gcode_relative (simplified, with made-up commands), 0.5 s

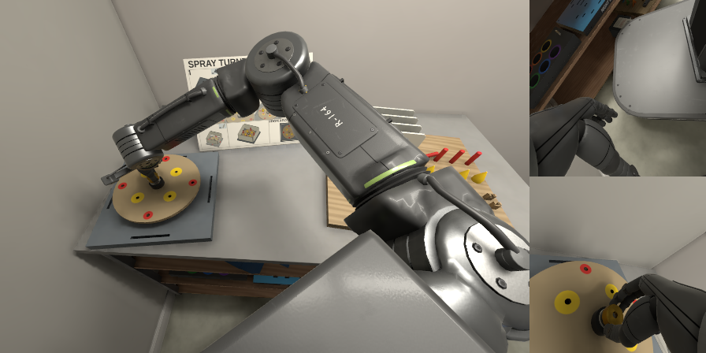R 583 31 920, -1 -1 -100, 99 13 -1, 21, tips 12 23 104, 21 57 106, 5 57 105, -8 35 48, -18 35 43. L 110 258 432, -30 35 -89, -57 68 46, 81, tips 13 10 103, 18 -89 104, 3 -90 105, -11 -90 102, -24 -88 86. Base. Head -32 52. Camera 117 -39 1376, 52 -33 -79, -53 -85 0

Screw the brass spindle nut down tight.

T1 G91 G1 X-1.0 Y-0.4 Z0.0 A0.1 B-0.3 C-49.9 S6.7
T1 M100 (thumb) 1.1 0.3 -0.1
T1 M100 (middle) 0.0 -0.9 -0.1
